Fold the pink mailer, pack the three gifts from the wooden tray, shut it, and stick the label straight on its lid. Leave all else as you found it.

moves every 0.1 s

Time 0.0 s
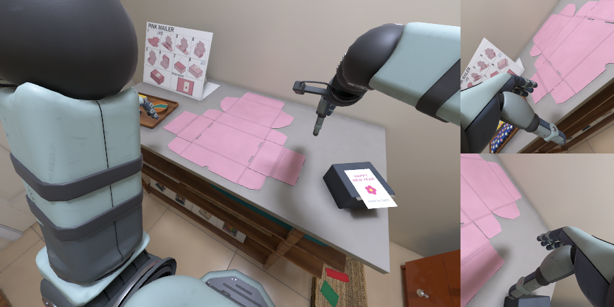C549 R559573345501600500540500592081t513490603i518589604m503590605r489590602e565516255 L438577341500600500460500408081t513510603i518411604m503410605r489410602e472510284 E525548

R500499499 L500499499
R500498499 L500498499
R501494498e500496501 L501494498e501495501
R501489498e501490501 L501489498e501490501
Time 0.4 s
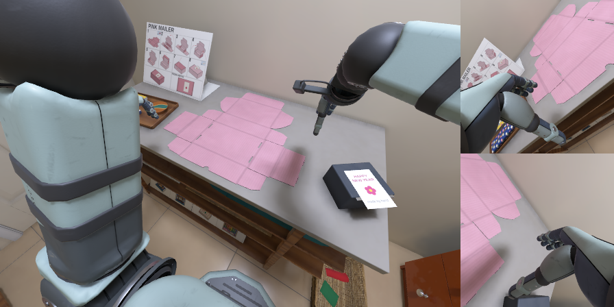C549 R559572345501600500540500592081t513490603i518589604m503590605r489590602e565516255 L438577341500600500460500408081t513510603i518411604m503410605r489410602e472510284 E525548

R501484498e501484501 L501483498e501484501
R500480498e500481501 L500480499e500481501
R500475499e499479501 L500475499e500478500
R500471499e498478500 L500471499e500477498
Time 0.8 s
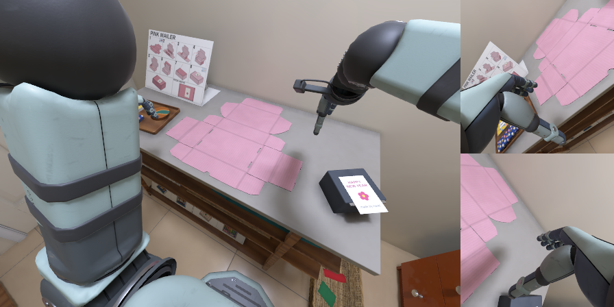C549 R559572345501600500540500592081t513490603i518589604m503590605r489590602e565517255 L438576341500600500460500408081t513510603i518411604m503410605r489410602e472511284 E525548

R500473499e498478501 L500473498e500478499
R501477498e500479501 L501477498e500479500
R501479499e501480501 L501479499e501479501
R501478499e500479501 L501477499e500479501
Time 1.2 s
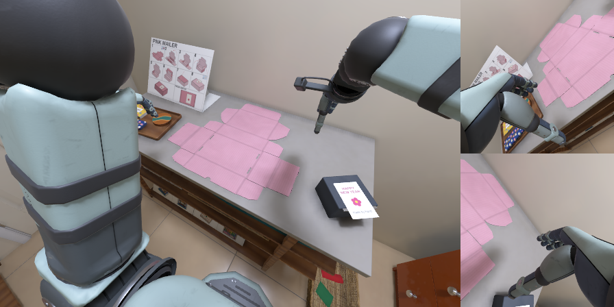C549 R559571345501600500540500592081t513490603i518589604m503590605r489590602e564517255 L438575342500600500460500408081t513510603i518411604m503410605r489410602e472511283 E525548

R500479499e500479501 L500478499e500479502
R500478498e500479501 L500478498e500479501
R500477498e500479501 L500477498e500479501
R501477498e501479501 L501477498e501479501
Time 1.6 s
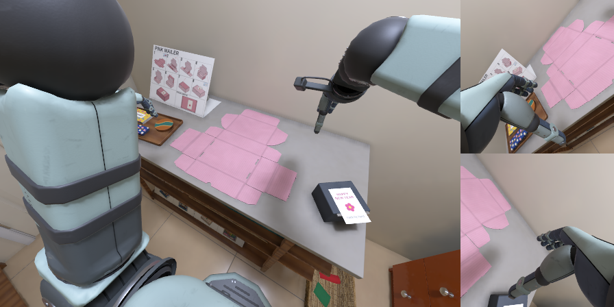C549 R559571345501600500540500592081t513490603i518589604m503590605r489590602e564517255 L438575341500600500460500408081t513510603i518411604m503410605r489410602e472511283 E525548

R501478498e501479501 L501478498e501479501
R501479499e501479502 L500479499e500479501
R500479499e500479502 L500478499e500479501
R500479498e500479501 L500478499e500479501
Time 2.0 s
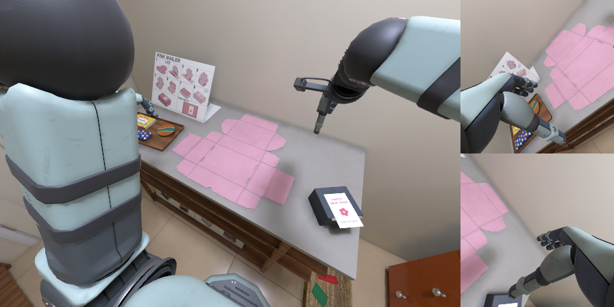C549 R559571345501600500540500592081t513490603i518589604m503590605r489590602e564516255 L438576341500600500460500408081t513510603i518411604m503410605r489410602e472510283 E525548

R500478498e500479501 L501478498e501479501
R501477498e500479501 L501477498e501479501
R501477498e500479502 L501477498e501479501
R501477498e500479501 L500477499e500479501
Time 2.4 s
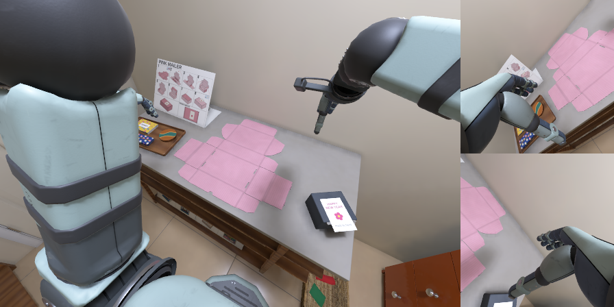C549 R559571345501600500540500592081t513490603i518589604m503590605r489590602e564517255 L438575341500600500460500408081t513510603i518411604m503410605r489410602e472511283 E525548

R500478499e500479502 L500477499e500479501
R500479499e500480502 L500478498e500479501
R500481499e501480502 L501481498e501480502
R501485498e502481502 L501485498e501481504
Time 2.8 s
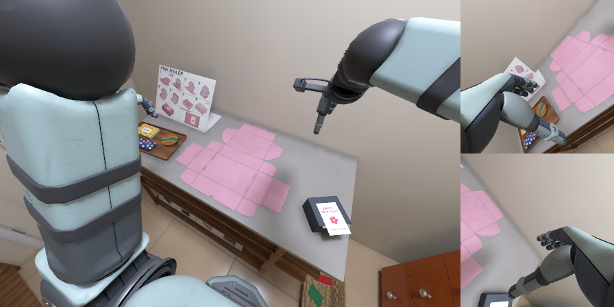C549 R559572345501600500540500592081t513490603i518589604m503590605r489590602e565517255 L438576341500600500460500408081t513510603i518411604m503410605r489410602e472511283 E525548

R501490498e502488502 L501490498e501488504
hold
hold
hold
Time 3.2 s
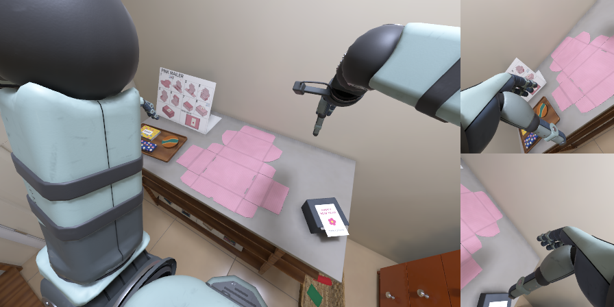C549 R559573345501600500540500592081t513490603i518589604m503590605r489590602e565516255 L438577341500600500460500408081t513510603i518411604m503410605r489410602e472510284 E525548

L500498499
hold
hold
B499504499
B498512498
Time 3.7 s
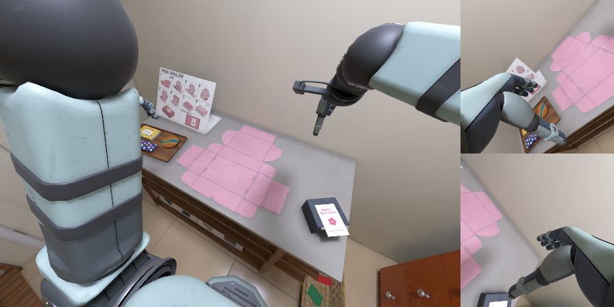C549 R559573345501600500540500592081t513490603i518589604m503590605r489590602e565516255 L438577341500600500460500408081t513510603i518411604m503410605r489410602e472510284 E525548

B496522497
B495531496
L494501500 B494539495
B493546494
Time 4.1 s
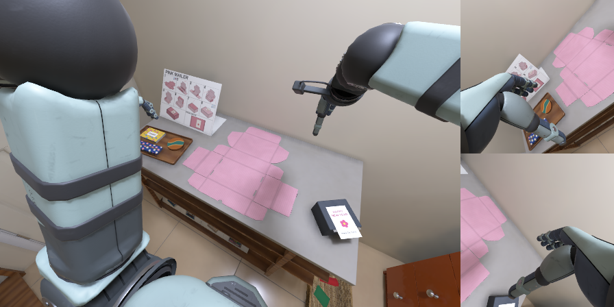C549 R559572345501600500540500592081t513490603i518589604m503590605r489590602e567516255 L437577341500600500460500408081t513510603i518411604m503410605r489410602e474510284 E525548

B492552492
B491557491
B490560491
B490563491
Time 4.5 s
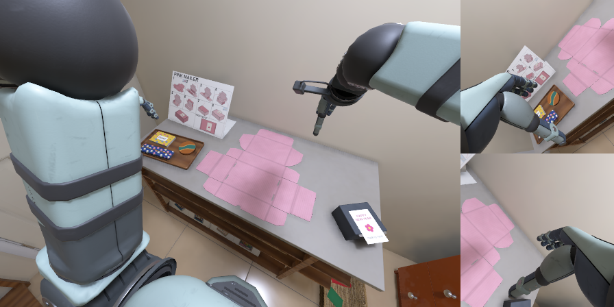C549 R559573345501600500540500592081t513490603i518589604m503590605r489590602e568516254 L438577341500600500460500408081t513510603i518411604m503410605r489410602e475510283 E525548

B490563491
B490562491
B490560492
B491556492
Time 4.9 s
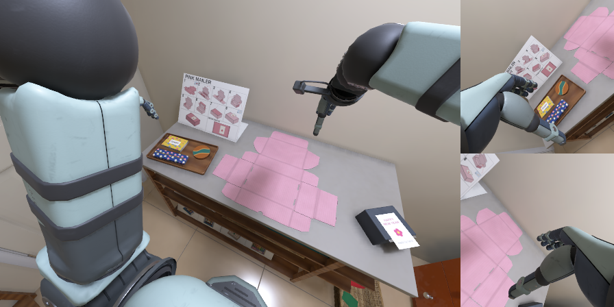C549 R559572345501600500540500592081t513490603i518589604m503590605r489590602e566516255 L438577341500600500460500408081t513510603i518411604m503410605r489410602e473510284 E525548

B492552493
B493546493
B494538494
B495531495
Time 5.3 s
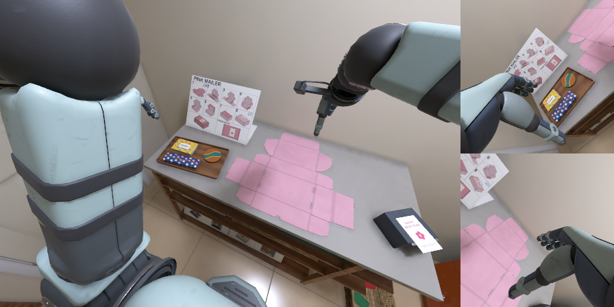C549 R560572345501600500540500592081t513490603i518589604m503590605r489590602e566516254 L438577341500600500460500408081t513510603i518411604m503410605r489410602e474510284 E525548

B496522497
B498513499
hold
hold
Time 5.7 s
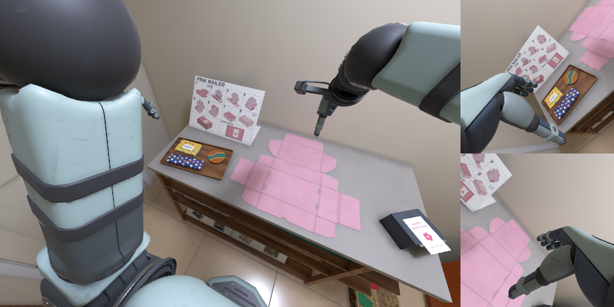C549 R560572345501600500540500592081t513490603i518589604m503590605r489590602e566516254 L439577341500600500460500408081t513510603i518411604m503410605r489410602e474510284 E525548

hold
hold
hold
R498499499 L498500499 E499500
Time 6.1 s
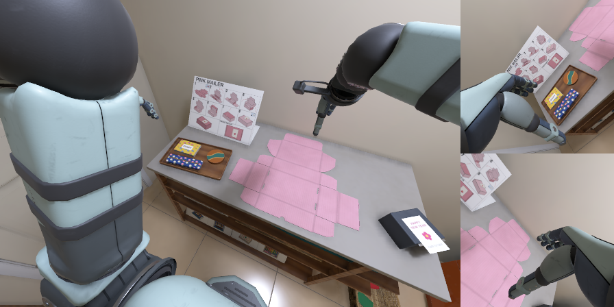C549 R559573345501600500540500592081t513490603i518589604m503590605r489590602e565516255 L438577341500600500460500408081t513510603i518411604m503410605r489410602e472510284 E525548

E486504
E458511
E426520
E403525
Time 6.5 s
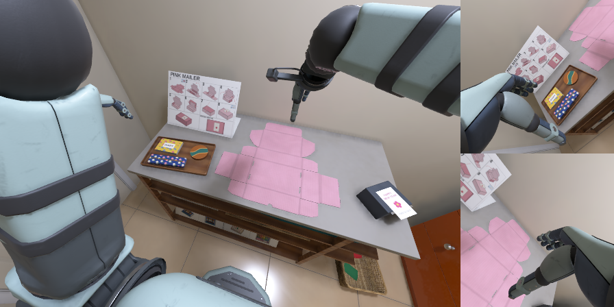C551 R538572354501600500523500597081t513490603i518589604m503590605r489590602e560516266 L419576328500600500477500403081t513510603i518411604m503410605r489410602e463509278 E515551

E401526
E421520
hold
hold
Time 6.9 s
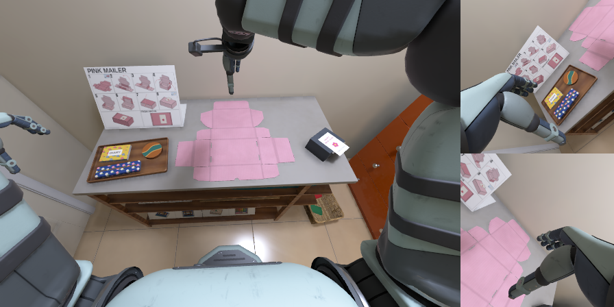C556 R499570360501600500492500600081t513490603i518589604m503590605r489590602e547514283 L394575300500600500508500400081t513510603i518411604m503410605r489410602e451508265 E497556

hold
hold
hold
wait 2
R506506500 L505504504e502500500
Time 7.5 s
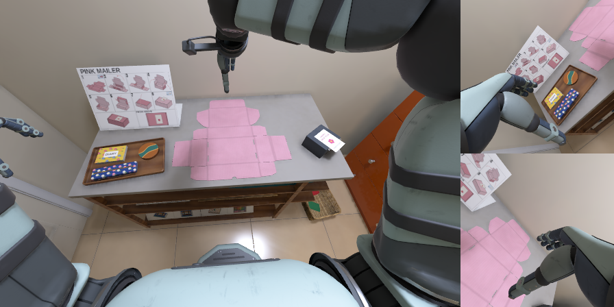C556 R496570360501600500490500599081t513490603i518589604m503590605r489590602e545514284 L392575297500600500510500401081t513510603i518411604m503410605r489410602e450508264 E496556

R511514503499499500500 L509511510499501500500e504501501
R519525507 L517521520e508506511
R526535511498499500500 L522530529498502500500
R531542513497498500500 L526536535498502500500
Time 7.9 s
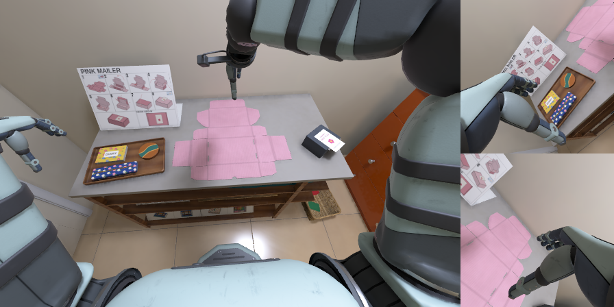C556 R502580363501600499488501599081t513490603i518589604m503590605r489590602e551517289 L397583305500600498509498400081t513510603i518411604m503410605r489410602e453510269 E496556

R532544514497498500500 L526537536498502500500
R531543512498498500500 L526537535498501500500
R531543511498498500500 L526537533498501500500e511518520
R531543511498498500500 L526537534498502500500e504511513
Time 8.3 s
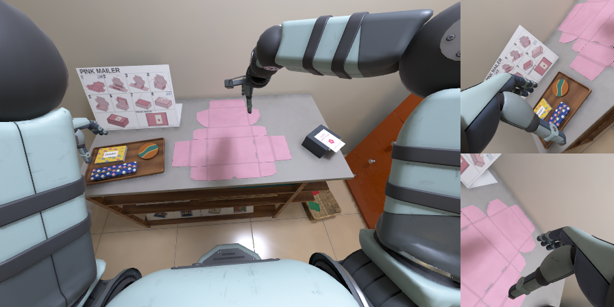C556 R515598369502600495485506599081t513490603i518589604m503590605r489590602e559524296 L407599320500600494506494400081t513510603i518411604m503410605r489410602e458518278 E496556

R531543512498498500500 L526536534499502500500e497507509
R531543513497498500500 L526537535499502500500e493508511
R531544513497498500500 L526538536498502500500e491512514
R530543513498498500500 L525537536498502500500e496519520
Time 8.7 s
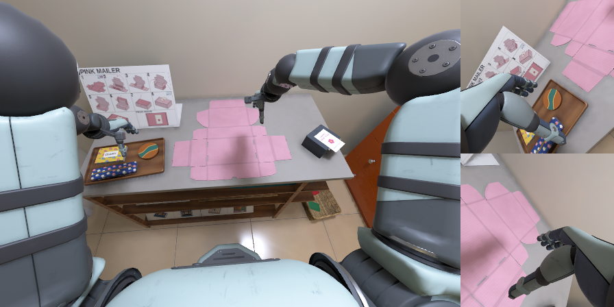C556 R527617375502600490482510598081t513490603i518589604m503590605r489590602e566534303 L417615336501600491503491400081t513510603i518411604m503410605r489410602e455521283 E496556

R530543513498498500500 L525536535498502500500e497523522
R531543513498498500500 L526537535e497526523
R531543512498498499500 L526537535499501500500e498531523
R530542512498498499500 L525536535498502500500
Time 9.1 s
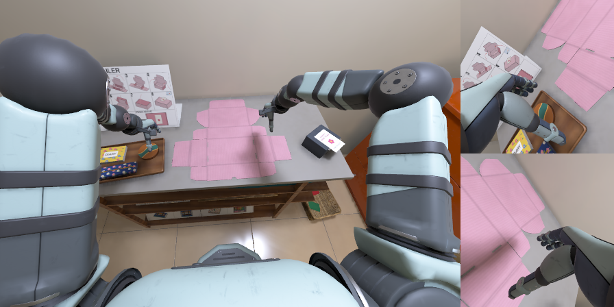C556 R540635381503599487480513597081t513490603i518589604m503590605r489590602e570546309 L427630351500599488501488401081t513510603i518411604m503410605r489410602e454532292 E496556

R529542512498498500500 L525537535498502500500
R528539511498498500500 L525537535498502500500
R524534509498498500500 L525537534
R517524506 L522533531499501500500
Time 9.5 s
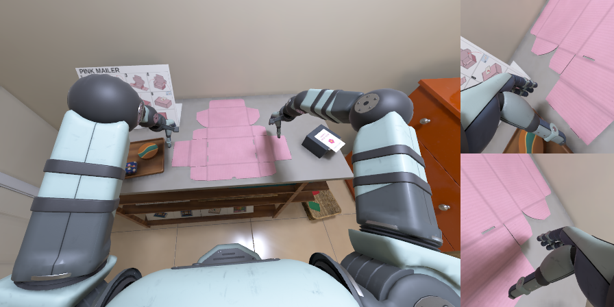C556 R551651386504599484477517596081t513490603i518589604m503590605r489590602e571560312 L436646366500599484499484401081t513510603i518411604m503410605r489410602e454548300 E496556

R510514503 L519528526499501500500
R504505501 L513520518
L508512510500501500500
R499498498 L503505504
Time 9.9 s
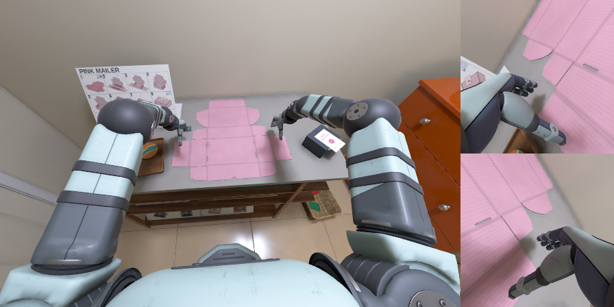C556 R554655388504599483476517596081t513490603i518589604m503590605r489590602e571564313 L442655375499598483497483402081t513510603i518411604m503410605r489410602e453561303 E496556

hold
hold
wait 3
R499498498 L500498498
R499498497
